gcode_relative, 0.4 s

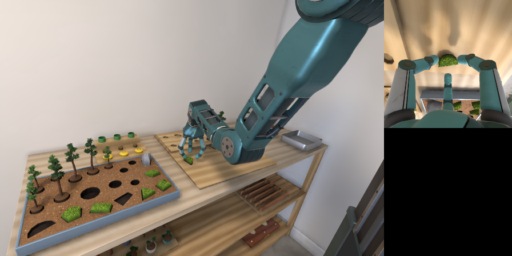R 452 -282 54, 0 0 -100, -61 80 0, 45, tips 0 -31 153, 27 15 152, -27 15 152. Base. Camera 94 365 477, 46 -81 -37, -84 -53 10

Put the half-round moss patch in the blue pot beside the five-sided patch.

G91 G1 X-0.7 Y0.4 Z-8.8 A0.0 B-0.1 C-0.6 S45.0
M100 (thumb) 0.0 1.6 0.0
M100 (index) -1.1 -0.7 -0.1
M100 (middle) 1.1 -0.7 0.0
